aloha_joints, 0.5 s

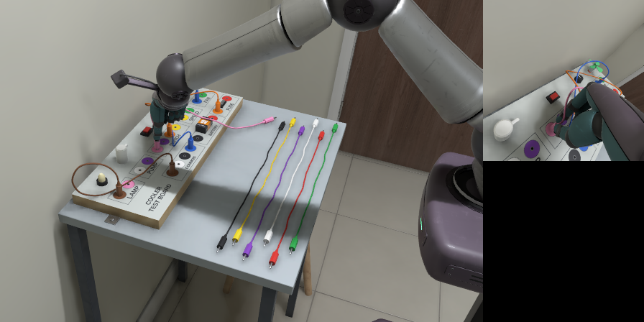R joints -9 54 -8 71 -40 42 101, 720 -36 889, 14 6 -99, 42 -91 0, 0, tips 15 36 124, 17 51 126, 6 44 67, -9 40 59, -21 40 54. Torso joints 670. Base. Camera 288 787 1534, 22 -76 -61, -94 -32 7
[-0.165, 0.945, -0.144, 1.236, -0.698, 0.730, 1.768, 0.00, 0.015, 0.036, 0.124, 0.017, 0.051, 0.126, 0.006, 0.044, 0.067, -0.009, 0.040, 0.059, -0.021, 0.040, 0.054, 0.670, 0.000, 0.000, 0.000]

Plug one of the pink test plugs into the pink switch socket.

[-0.175, 0.991, -0.159, 1.229, -0.705, 0.704, 1.794, 0.00, 0.016, 0.049, 0.120, 0.019, 0.040, 0.122, 0.006, 0.045, 0.063, -0.010, 0.041, 0.057, -0.021, 0.042, 0.051, 0.669, 0.000, 0.000, 0.000]
